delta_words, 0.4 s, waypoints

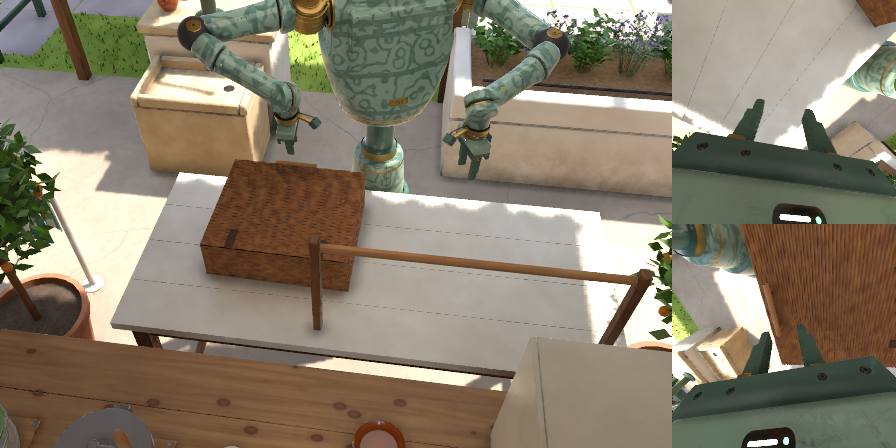R -132 1165 1406, 4 97 23, -14 24 -96, 36. L 357 1139 1271, -1 100 0, -28 0 96, 54. Base. Camera 1474, 0 73 68, 100 0 0

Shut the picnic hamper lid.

done
